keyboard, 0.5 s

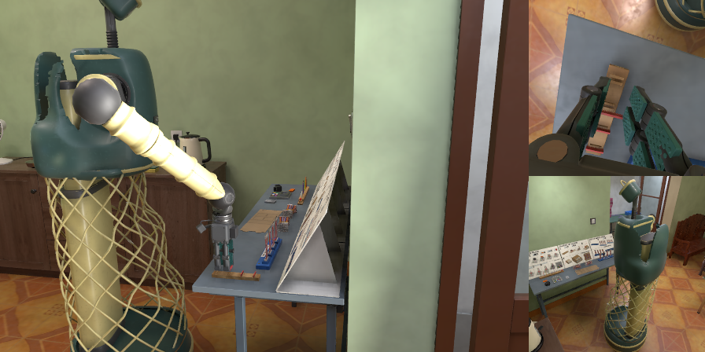R -148 628 1367, -1 100 1, 21 -1 98, 29. Base. Camera 675, -1 24 97, 100 2 0

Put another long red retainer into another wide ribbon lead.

> d45 r11 w86 x9
